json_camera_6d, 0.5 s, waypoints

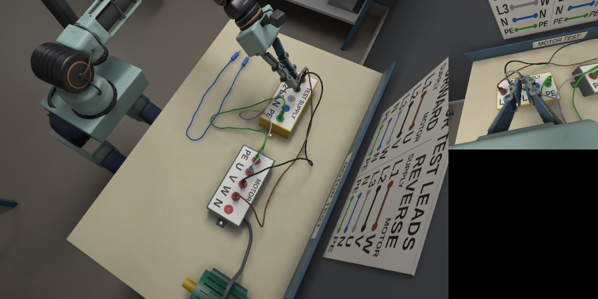R 181 -191 658, 64 59 49, -47 81 -35, 11. Base. Camera 700, -5 -35 -94
{"arm": {"position": [0.181, -0.191, 0.658], "rotation": [0.602, 0.005, -0.798, -0.471, 0.810, -0.350], "gripper": 0.011}, "base": [0.000, 0.000, 0.000]}

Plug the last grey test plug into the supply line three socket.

{"arm": {"position": [0.185, -0.183, 0.688], "rotation": [0.569, 0.071, -0.819, -0.499, 0.822, -0.275], "gripper": 0.000}, "base": [0.000, 0.000, 0.000]}
